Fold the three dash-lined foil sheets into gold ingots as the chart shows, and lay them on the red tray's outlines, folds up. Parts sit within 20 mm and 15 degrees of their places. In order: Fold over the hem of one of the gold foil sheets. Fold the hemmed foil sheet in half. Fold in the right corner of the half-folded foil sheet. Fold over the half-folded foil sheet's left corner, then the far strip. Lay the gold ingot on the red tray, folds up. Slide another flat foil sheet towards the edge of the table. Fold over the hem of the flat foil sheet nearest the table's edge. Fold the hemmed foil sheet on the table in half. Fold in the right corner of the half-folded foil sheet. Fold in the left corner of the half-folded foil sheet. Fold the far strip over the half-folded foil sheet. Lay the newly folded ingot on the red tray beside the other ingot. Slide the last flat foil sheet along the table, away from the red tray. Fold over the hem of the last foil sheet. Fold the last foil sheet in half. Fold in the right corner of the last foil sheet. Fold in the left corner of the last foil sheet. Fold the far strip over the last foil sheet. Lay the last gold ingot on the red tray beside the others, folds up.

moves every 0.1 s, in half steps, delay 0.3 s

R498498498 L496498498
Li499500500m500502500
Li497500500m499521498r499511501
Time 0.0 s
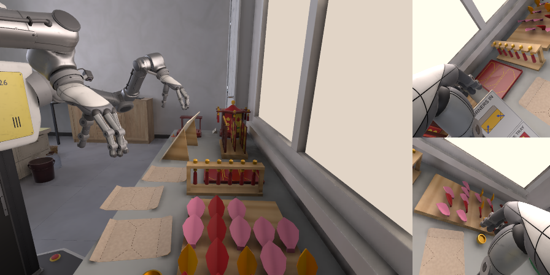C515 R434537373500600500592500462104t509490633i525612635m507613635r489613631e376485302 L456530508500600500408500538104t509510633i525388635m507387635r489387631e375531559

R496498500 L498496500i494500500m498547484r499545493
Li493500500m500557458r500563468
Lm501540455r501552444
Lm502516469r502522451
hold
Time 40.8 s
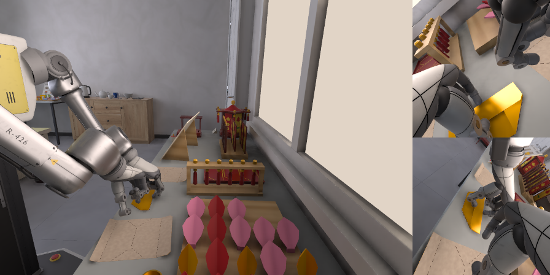C515 R445587385517598494516503599027t515521622i517580624m507547580r489544572e387480317 L446599418496600500401496491014t516471622i518428624m507453580r489456571e380576488

Lm500500497r500500497
L498498500m500500497r500500497
L498492500m500500497r500499497
L498484500
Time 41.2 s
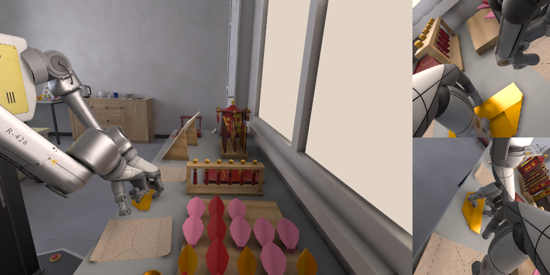C515 R445587385517598494516503599027t515521622i517580624m507547580r489544572e387480317 L446599418497600500401497491013t516470622i518429623m507453576r489456568e380576488

L498476500
L498466500e520494493
L500434500e533488484
L500406498e543484474
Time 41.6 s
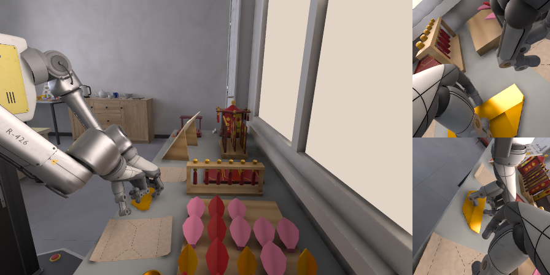C515 R445587385517598494516503599027t515521622i517580624m507547580r489544572e387480317 L446597418496600500400496491012t516470622i518430623m507453572r489455564e380576488

L498430498e533488478
hold
L498494500
hold
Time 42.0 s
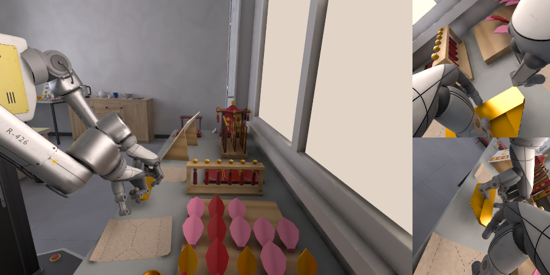C515 R445587385517598494516503599027t515521622i517580624m507547580r489544572e387480317 L446582418497600499400497491012t516470622i518430623m507453572r489455564e387573484

L498498500 B501499500
B506494503
B515484508
B525473513
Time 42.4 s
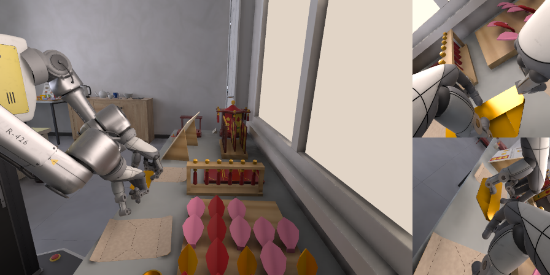C515 R445587385517598494516503599027t515521622i517580624m507547580r489544572e387480317 L446581418496600500400496491012t516470622i518430623m507453572r489455564e387573484

B534465517
B539460519
B540458520
B537461518
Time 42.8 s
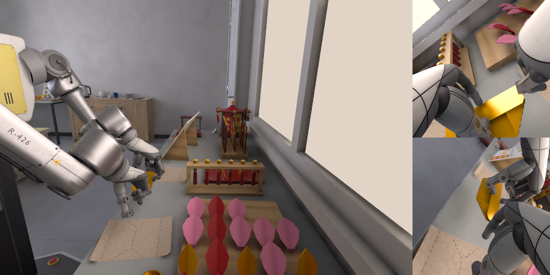C515 R450587379517598494514503599027t515521622i517580624m507547580r489544572e396480307 L450581412497600500401496488012t516470622i518430623m507453572r489455564e390573474

B531468515
B522477511
B511488506
hold
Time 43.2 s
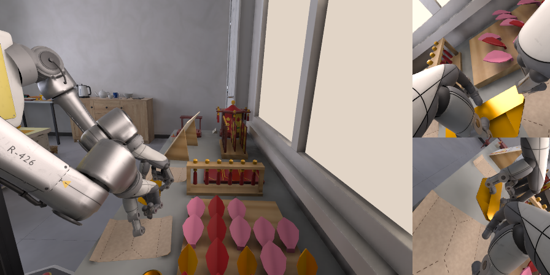C515 R461587366517598496509503600027t515521622i517580624m507547580r489544572e408480295 L459582399496600500402496483012t516470622i518430623m507453572r489455564e394573461

hold
hold
hold
hold
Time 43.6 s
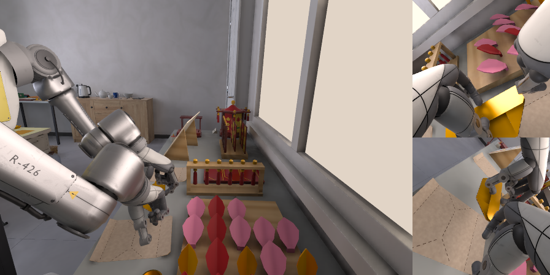C515 R464587361518598496507503600027t515521622i517580624m507547580r489544572e413479289 L462581395497600500402497481012t516470622i518430623m507453572r489455564e397573455

hold
hold
hold
hold
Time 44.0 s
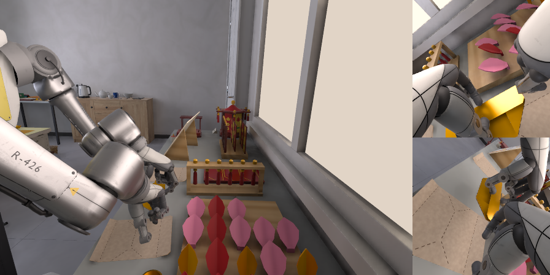C515 R465587361518598496507503600027t515521622i517580624m507547580r489544572e413480289 L462582395496600500402496481012t516470622i518430623m507453572r489455564e397573455

hold
Le512492508
Le536472538
Le560448561
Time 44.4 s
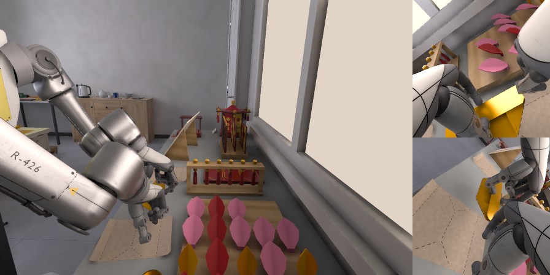C515 R464587361518598496507503600027t515521622i517580624m507547580r489544572e413480289 L462581395496600500402496481012t516470622i518430623m507453572r489455564e397573455

Le569434569
Le571424563
Le572418555
Le572412549
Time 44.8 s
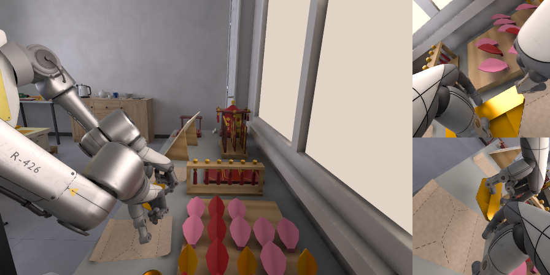C515 R464587361518598496507503600027t515521622i517580624m507547580r489544572e413480289 L462581395497600500402497481012t516470622i518430623m507453572r489455564e403568462

Le568408539
Le559414528
hold
hold
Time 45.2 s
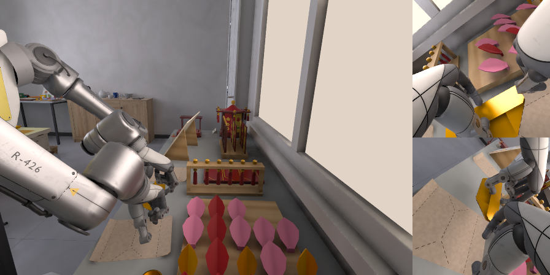C515 R464587361518598496507503600027t515521622i517580624m507547580r489544572e413480289 L462582395497600500402497481012t516470622i518430623m507453572r489455564e421547476

hold
L504470504e512480505
L511442512500502500500e520464511
L521418521500504500500e521452519
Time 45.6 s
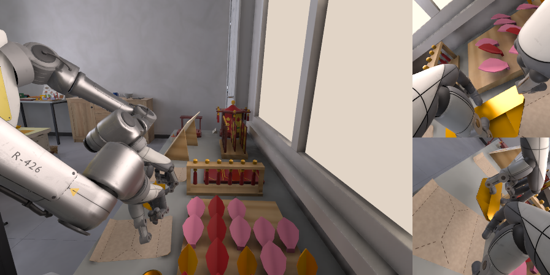C515 R464587361518598496507503600027t515521622i517580624m507547580r489544572e413480289 L462581395497600500402497481012t516470622i518430623m507453572r489455564e425540478

L529412529500504500500e519446525
L546424544500504500500e510440538
L560444557500504500500e500442548
L569464567500504500500
